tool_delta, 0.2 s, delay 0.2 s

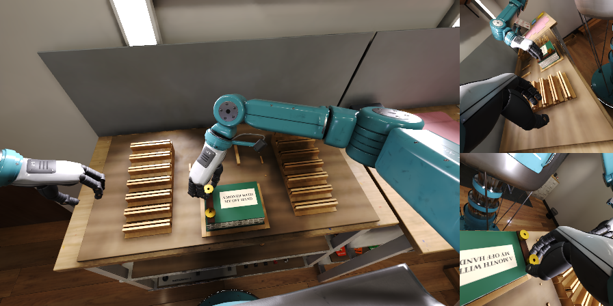R -56 493 266, 0 100 1, -69 1 -72, 18, tips 14 30 124, 24 62 125, 6 64 125. L -331 439 217, 0 100 0, -89 0 -46, 33, tips 15 -23 124, 24 -71 125, 7 -70 126. Base. Head -12 52. Camera 1383, 0 79 62, 100 0 0

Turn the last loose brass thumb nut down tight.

R502502501499501599484t503513497i499493498m500494498 L500500500500500500501t500501500i500500500m500500500 B500500500 E500500
